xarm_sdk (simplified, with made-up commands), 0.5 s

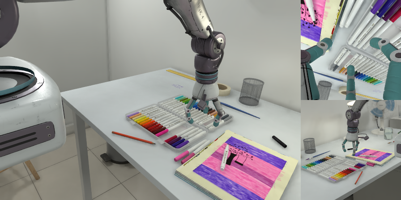R 560 -34 75, 15 -1 -99, -2 100 -1, 67, tips 0 -40 123, 35 20 123, -35 20 123. Camera 42 -366 404, 60 68 -43, 76 -65 4
arm.set_servo_cartesian([559.8, -33.6, 75.3, -179.2, 8.5, -178.7])
arm.set_gripper_position(479)
arm.move_thumb(0.0, -40.1, 123.3)
arm.move_index(35.4, 20.4, 123.2)
arm.move_middle(-34.5, 19.9, 123.4)

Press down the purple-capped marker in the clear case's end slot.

arm.set_servo_cartesian([499.5, -28.9, 106.0, -179.8, 0.6, -178.8])
arm.set_gripper_position(482)
arm.move_thumb(0.0, -40.4, 123.3)
arm.move_index(35.2, 20.2, 122.9)
arm.move_middle(-35.0, 20.6, 123.2)
